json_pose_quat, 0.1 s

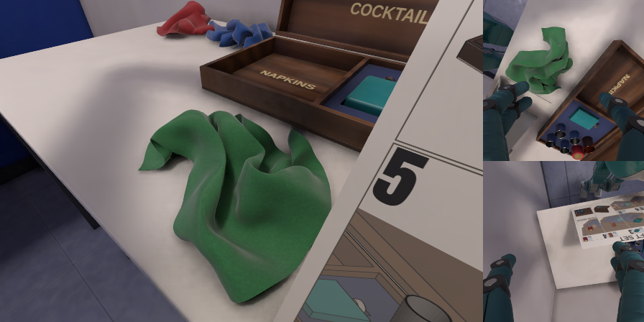R 310 -393 476, 0 0 -100, 0 100 0, 126, tips 0 -75 146, 12 74 147, -12 74 147. L 324 227 182, 3 -4 -100, 78 62 0, 93, tips 0 58 146, 12 -54 147, -12 -51 147. Base. Head 46 43. Camera 166 60 182, 51 53 -68, 72 -70 0
{"right": {"position": [0.310, -0.393, 0.476], "rotation": [0.001, 0.001, 1.000, -0.001], "gripper": 0.126, "thumb": [0.000, -0.075, 0.146], "index": [0.012, 0.074, 0.147], "middle": [-0.012, 0.074, 0.147]}, "left": {"position": [0.324, 0.227, 0.182], "rotation": [0.022, 0.433, 0.901, -0.012], "gripper": 0.093, "thumb": [0.000, 0.058, 0.146], "index": [0.012, -0.054, 0.147], "middle": [-0.012, -0.051, 0.147]}, "base": [0.000, 0.000, 0.000], "head": [0.802, 0.751]}

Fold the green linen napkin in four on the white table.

{"left": {"position": [0.331, 0.224, 0.178], "rotation": [0.036, 0.502, 0.864, -0.023], "gripper": 0.076, "thumb": [0.000, 0.051, 0.146], "index": [0.012, -0.042, 0.147], "middle": [-0.012, -0.039, 0.147]}}
